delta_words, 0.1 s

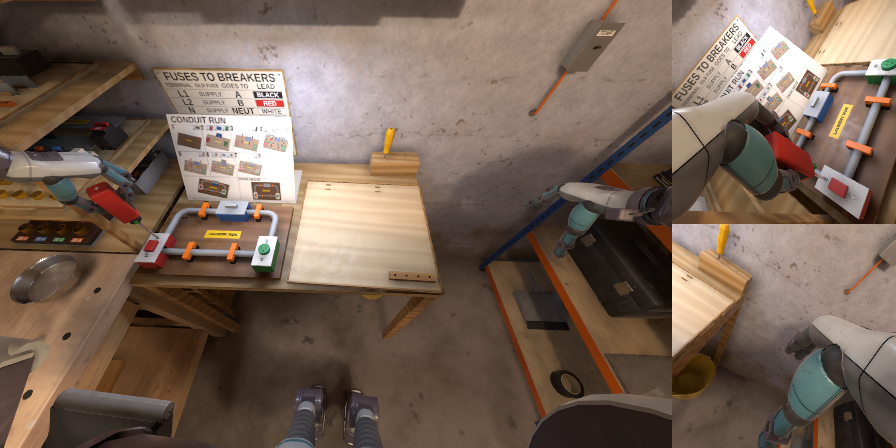R 526 458 322, 0 100 0, 9 0 100, 119, tips 21 -14 152, 30 130 154, 6 130 155. L -557 419 372, -9 99 6, -59 0 -81, 36, tips 23 -30 153, 34 -85 154, 9 -89 154. Base. Head 6 54. Camera 1519, 0 81 58, 100 0 0

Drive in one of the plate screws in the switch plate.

R left 1 away 1t500500500i500500500m500500500 L away 1 tipaway 0 close 16t503461486i497521493m499518493 B500500500 E501500
